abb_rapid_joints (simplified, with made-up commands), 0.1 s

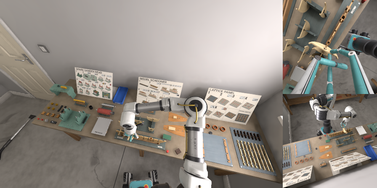R joints 118 17 -112 107 -74 73 99, 415 40 147, 5 -4 -100, -96 27 -6, 32, tips 0 53 154, 6 3 198, -6 3 198. Torso joints 315. Camera 108 -9 1034, 62 -4 -78, -6 -100 0
MoveAbsJ [118.2,17.0,-111.6,107.2,-74.2,72.9,99.2], v10, fine, tool0;
g_MoveTo 32.0;
Set_thumb [0.0,53.2,154.2];
Set_index [6.5,3.3,198.0];
Set_middle [-6.0,3.1,197.8];
Set_torso [315.2];

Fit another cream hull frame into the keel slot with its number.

MoveAbsJ [116.7,16.5,-112.8,107.3,-76.1,71.4,100.0], v150, fine, tool0;
g_MoveTo 28.3;
Set_thumb [0.0,52.9,154.2];
Set_index [-3.5,1.7,194.8];
Set_middle [3.8,2.4,194.7];
